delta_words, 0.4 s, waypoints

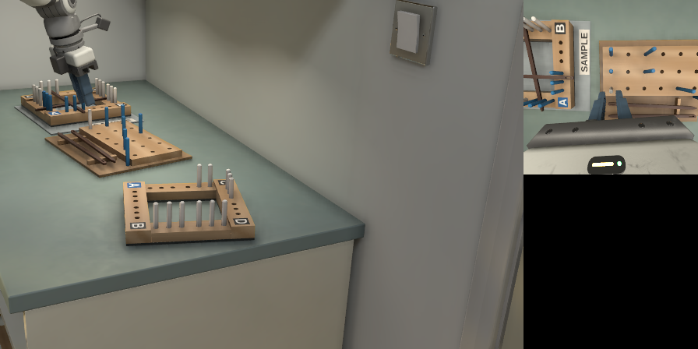R -367 409 1476, 20 96 18, 69 0 -73, 18. Base. Camera 1303, 2 36 93, 100 -5 0

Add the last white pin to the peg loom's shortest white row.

R right 1 down 31 near 1 tipaway 0 B500500500
